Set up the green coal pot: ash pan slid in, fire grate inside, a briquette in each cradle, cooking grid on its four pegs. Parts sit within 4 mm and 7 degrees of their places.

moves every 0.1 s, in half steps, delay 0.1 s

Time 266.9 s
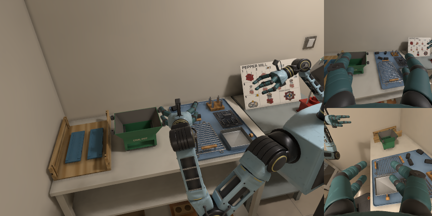C533 R615645505411543484495525597043t519473631i519532631m481532631r481468631e712673486 L508625436502521598600493499111t519566631i519434631m481434631r481566631e529685366

R499560486471518472500t500511500i500488500m500488500r500512500
R499560486471518474500t500504500i500488500m500488500r500512500
R499558486473520475500t500505500i500495500m500495500r500505500
R499558486473522473500i500495500m500495500r500505500
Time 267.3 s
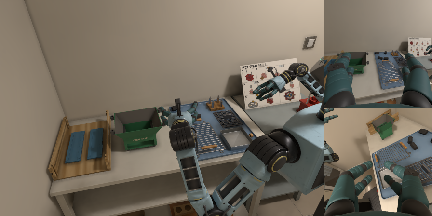C533 R614655503417553485510541591021t519482631i519519631m481519631r481481631e714673485 L508625436502521598600493499111t519566631i519434631m481434631r481566631e529685366

R499558486473522473500t500503499i500495498m500495498r500505498
R499558486473524473500t500512495i500480492m500480492r500520492
R497558486473524475500t500504499i500494498m500494498r500506498e496504500
R497560486475524475500t500510496i500486494m500486494r500514494e494506500
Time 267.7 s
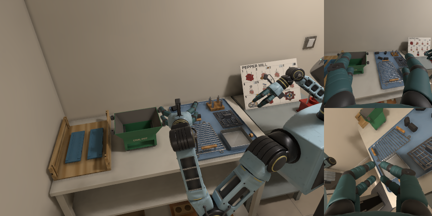C533 R614665501424564486528551581000t519491628i519507627m481507627r481493627e715672484 L508625436502521598600493499111t519566631i519434631m481434631r481566631e529685366

R497560484475526475500t500494503i500508504m500508504r500492504e492506500
R499560484477526473500e492506502
R499558484477528473500
R499558486479528475500
